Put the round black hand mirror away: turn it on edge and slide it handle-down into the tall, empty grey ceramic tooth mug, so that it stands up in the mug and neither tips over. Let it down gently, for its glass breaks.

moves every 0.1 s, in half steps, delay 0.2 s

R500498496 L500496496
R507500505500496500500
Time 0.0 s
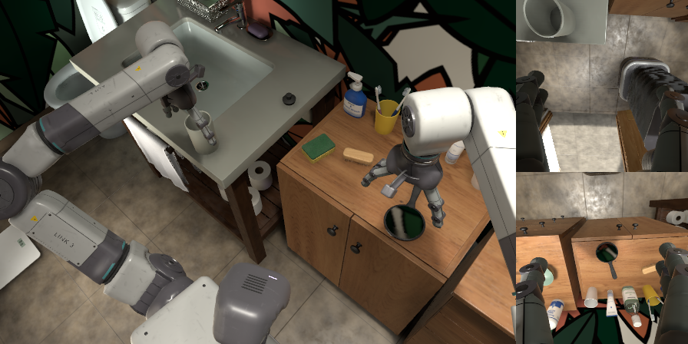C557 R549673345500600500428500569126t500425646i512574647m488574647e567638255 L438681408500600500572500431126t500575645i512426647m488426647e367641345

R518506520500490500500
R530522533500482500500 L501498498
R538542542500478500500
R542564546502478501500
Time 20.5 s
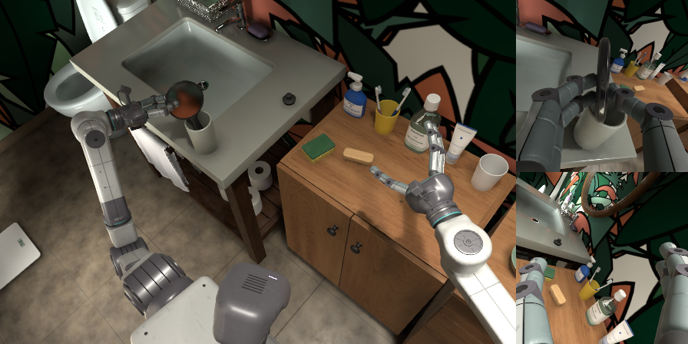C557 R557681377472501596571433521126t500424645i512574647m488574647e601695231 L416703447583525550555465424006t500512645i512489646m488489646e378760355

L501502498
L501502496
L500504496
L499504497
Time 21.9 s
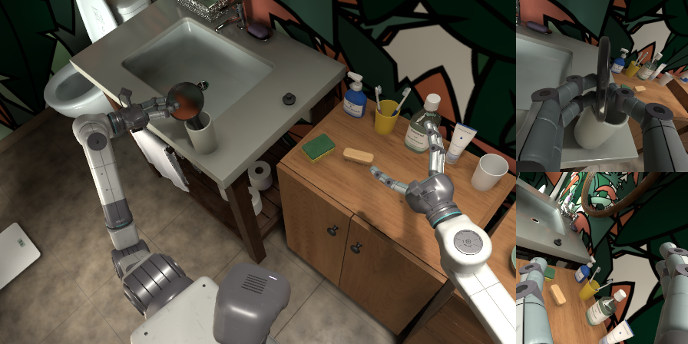C557 R557681377472501596571433521126t500424645i512574647m488574647e601695231 L416704447583524551556465425006t500512645i512489646m488489646e379762354

Lt500501500i500498500m500498500
Lt500502500i500498500m500498500
Lt500503500i500497500m500496500
Lt500510500i500490500m500491500
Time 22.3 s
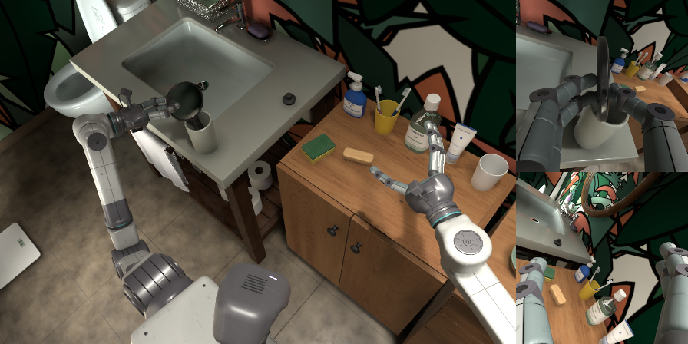C557 R557681377472501596571433521126t500424645i512574647m488574647e601695231 L416704447583524551556465425011t500514646i512487647m488487646e379762354

Lt500513500i500487500m500488500
Lt500510500i500490500m500490500
hold
hold
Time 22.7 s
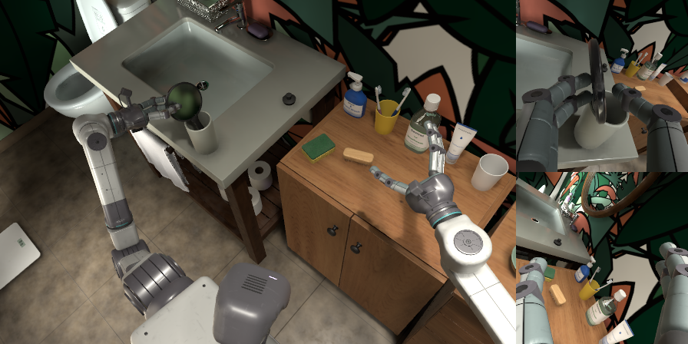C557 R557681377472501596571433521126t500424645i512574647m488574647e601695231 L416704447583524551556465425027t500523646i512478647m488479646e379762354

hold
L492494493
L480490486
L462484475
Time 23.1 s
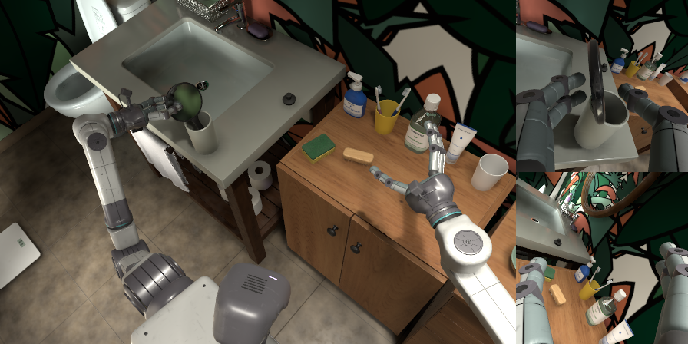C557 R557681377472501596571433521126t500424645i512574647m488574647e601695231 L416704447583524550556465425038t500528646i512473647m488474647e379762354

L445476464
L433468457
L429460456
L438458461
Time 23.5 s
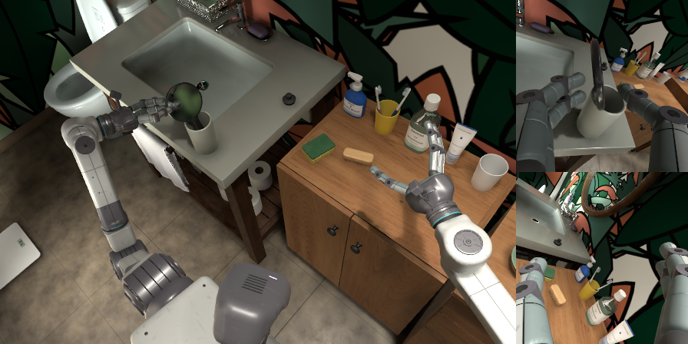C557 R557681377472501596571433521126t500424645i512574647m488574647e601695231 L408702443583524551556465425038t500528646i512473647m488473647e378761353

L448462468
L469476480
L487486489
hold
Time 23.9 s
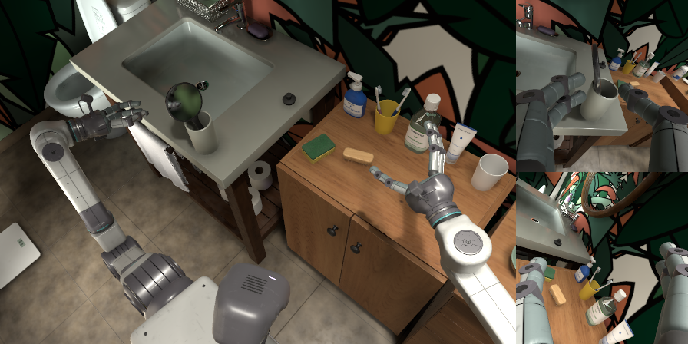C557 R557681377472500596571433521126t500424645i512574647m488574647e601695231 L395694435583524551556465425038t500528646i512473647m488473647e374758355

hold
L501496498
hold
hold
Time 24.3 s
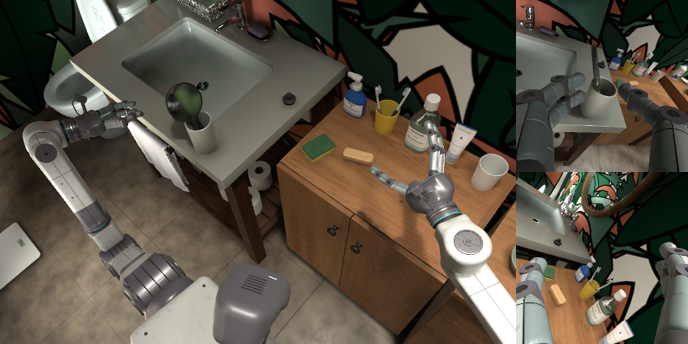C557 R557681377472501596571433521126t500424645i512574647m488574647e601695231 L393693433583524550556465425038t500528646i512473647m488473647e373757355

hold
hold
hold
hold
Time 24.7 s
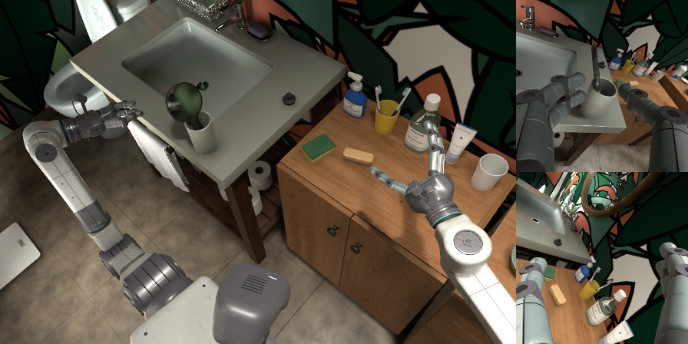C557 R557681377472501596571433521126t500424645i512574647m488574647e601695231 L393693434583524551556465425038t500528646i512473647m488473647e373757355

hold
hold
hold
hold
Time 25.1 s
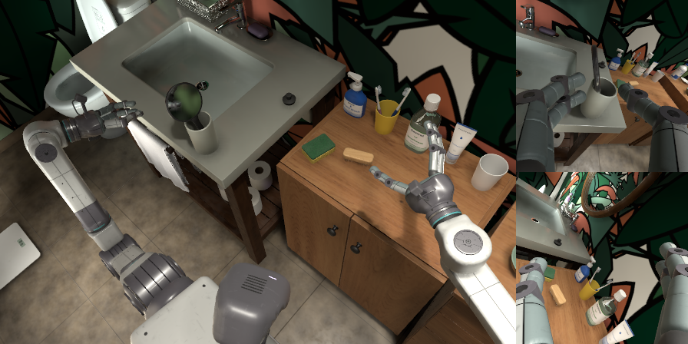C557 R557681377472501596571433521126t500424645i512574647m488574647e601695231 L393693434583524551556465425038t500528646i512473647m488473647e373757355

done
